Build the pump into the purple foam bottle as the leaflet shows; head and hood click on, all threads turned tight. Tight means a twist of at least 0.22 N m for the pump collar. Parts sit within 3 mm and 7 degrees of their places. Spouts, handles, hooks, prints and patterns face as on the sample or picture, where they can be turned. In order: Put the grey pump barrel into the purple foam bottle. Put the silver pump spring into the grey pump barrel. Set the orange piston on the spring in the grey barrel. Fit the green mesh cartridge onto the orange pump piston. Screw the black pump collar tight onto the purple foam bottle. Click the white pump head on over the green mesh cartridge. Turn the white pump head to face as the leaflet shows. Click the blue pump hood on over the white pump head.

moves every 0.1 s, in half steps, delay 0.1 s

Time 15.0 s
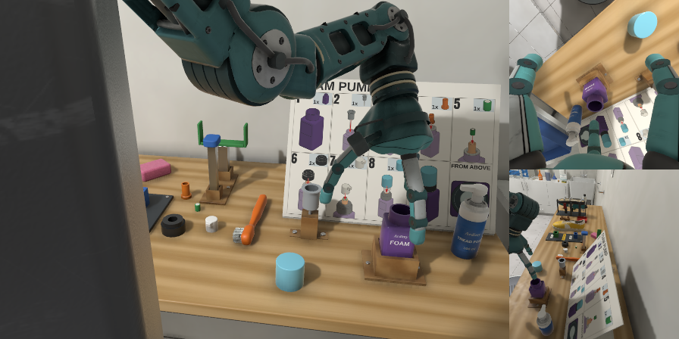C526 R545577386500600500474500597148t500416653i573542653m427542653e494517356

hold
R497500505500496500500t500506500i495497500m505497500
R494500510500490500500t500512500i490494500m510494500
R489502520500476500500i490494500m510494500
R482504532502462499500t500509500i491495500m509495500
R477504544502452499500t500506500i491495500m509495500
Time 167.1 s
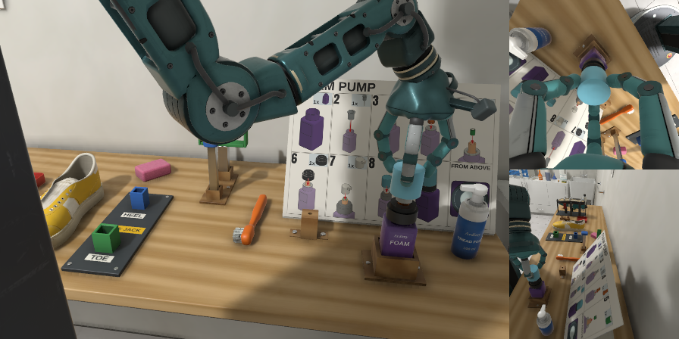C526 R558571400500600498401499486041t500470652i525514652m475514652e485531367

R500514500500514500500i492494497m508493497
R500508500500528500500i492493497m508493497
R500504500500546500500i492493497m508493497
R500504500500562500500i492493497m508493497
R500504500500570500500i492493497m508493497
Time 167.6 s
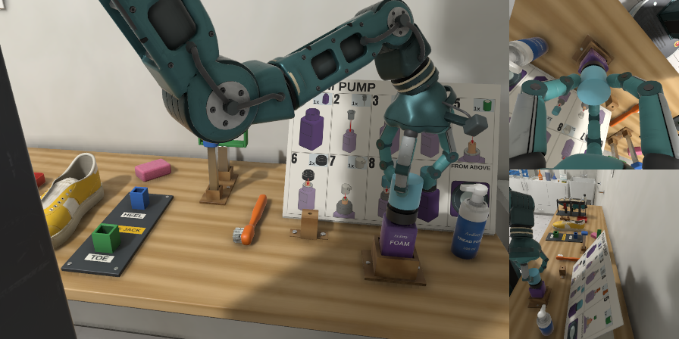C526 R558575400499600499400499506042t500470652i525514652m475514652e485531368

R501504501499568499500i492493497m508493497
R500504500499556499500i492493497m508493497
R499504501500540500500i492493497m508493497
R500502500500520500500i492493497m508493497
Ri492493497m508493497
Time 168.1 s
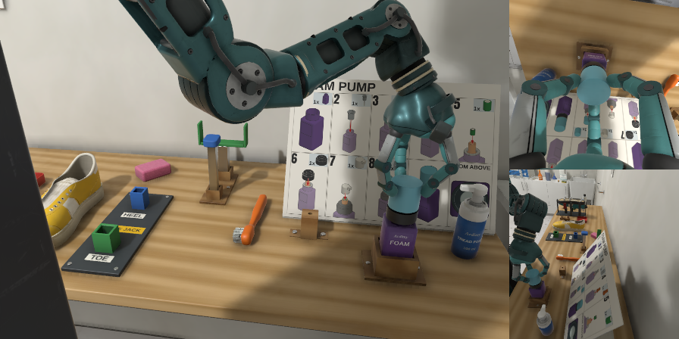C526 R558576400499600499418500557042t500470652i525514652m475514652e490527374

R500500500i492493497m508493497
Ri492493497m508493497
Rt500504499i494495498m506495498
Rt500501499i498498499m502498499
Rt500499500i501500500m499500500
Rt500499500i501501500m499501500
Rt500498500i502501500m498501500
Rt500498500i502501500m498501500
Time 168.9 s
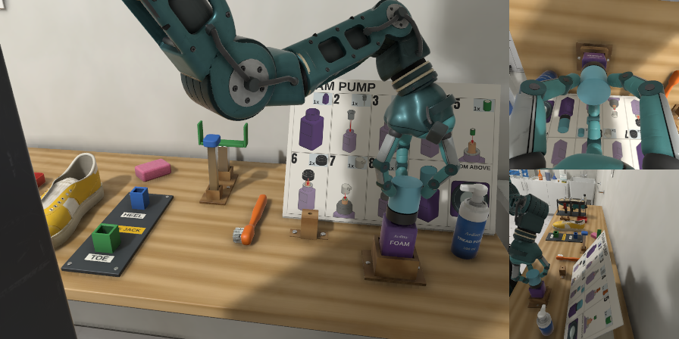C526 R558576400499600499419500558045t500469652i526515652m474515652e490527374

Rt500496500i503502500m497502500
Rt500497500i504502500m496502500
hold
hold
R500498500
R500484500
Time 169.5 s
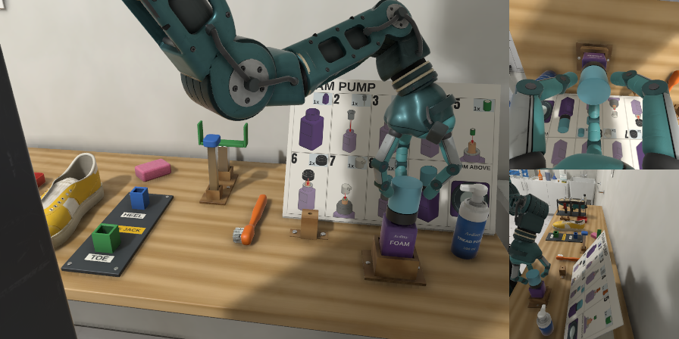C526 R558576400499600499419500558054t500465652i531518652m469518652e490527374

R500470500
R500472500501500499500t500499500
R499480501503500497500
hold
R500496500
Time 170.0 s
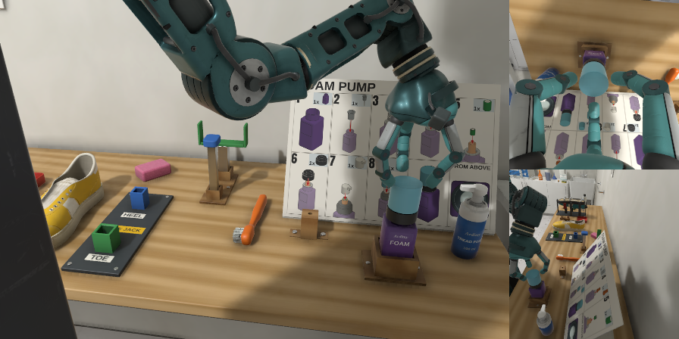C526 R558571400500600500419500558055t500464652i531518652m469518652e490527374

hold
Rt500504500i496497500m505497500
Rt500510500i491495500m509495500
Rt500511500i490494500m510494500
Rt500511500i490494500m510494500
Rt500510501i491495500m506497500
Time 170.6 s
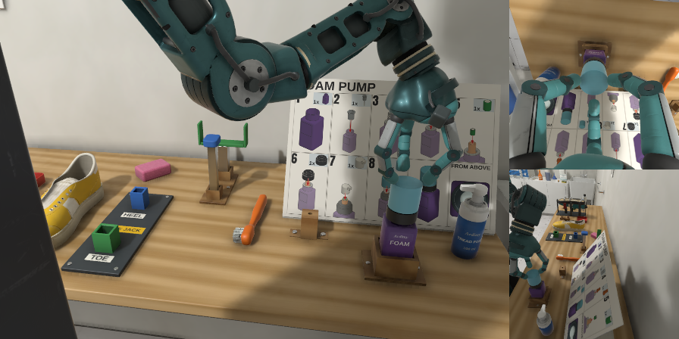C526 R558571400500600500419500558040t500472652i524514652m476514652e490527374

Rt500502499i496498498m504498498
Rt500500501i499499500m502499500
Rt500501500
Rt500506499i495497499m504497499
Rt500502500i499500500m501499500
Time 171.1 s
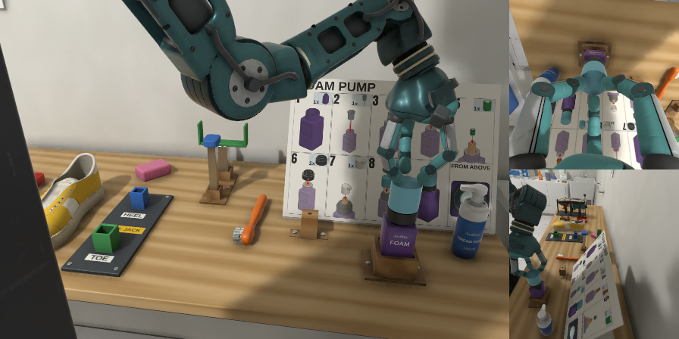C526 R558571400500600500419500558025t500479653i518510652m482510652e490527374

Rt500502499i498499499m502499499
Rt500504498i495497497m506496497
Rt500501500i499500500m501500500
Rt500504499i495497498m505497498
Rt500506498i492496497m507496497
Rt500498501i502501502m497501502
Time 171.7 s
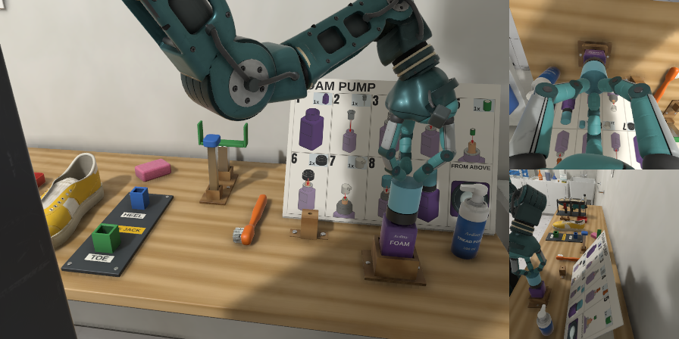C526 R558571400500600500419500558014t500484651i513508651m487507651e490527374

R500504500t500496502
R500510500
R500514500
R500516500
R499522501
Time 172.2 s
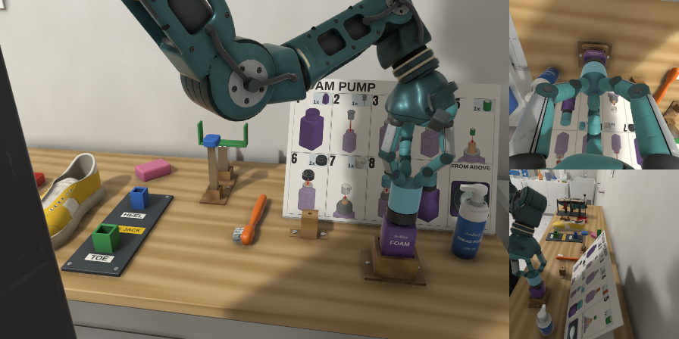C526 R558572400500600500419500558017t500483652i514508652m485508652e490527374

R499528501i502501501
R500528500
R500528500t500499501m498501501
Ri502501502
Rt500502500i498499500m502499500
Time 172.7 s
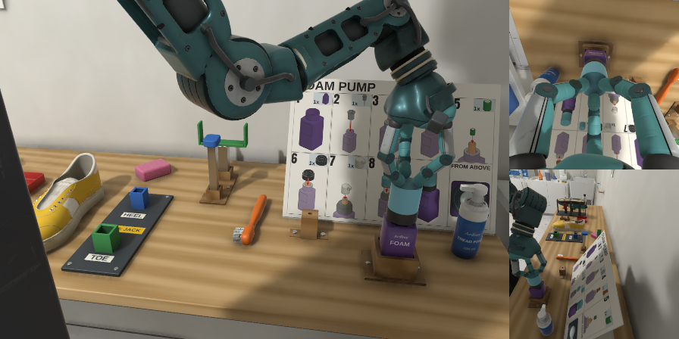C526 R558572400502600500419501558017t500483652i515508651m485508652e490526374

Rt500506498i493496497m508496497
R499522501t500503499i496498498m505497498
R499508501t500489501i509505501m492505501
R490482501t500473503i525514503m475514503
R479446495t500469503i528516503m471517503
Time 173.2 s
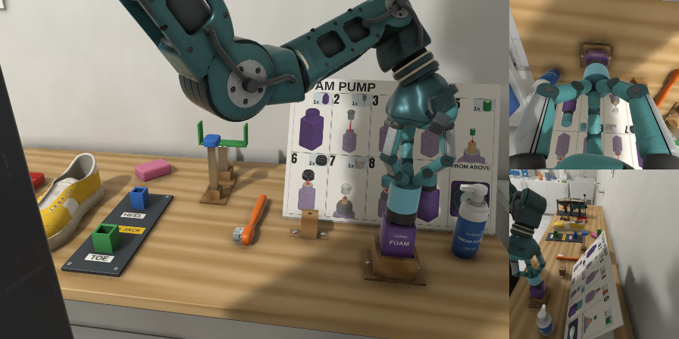C526 R559573399501600500419501559010t500486650i512507650m489506650e490527374

R468422486t500478501
R457420477
R458438479t500497500
R469460485
R485480492
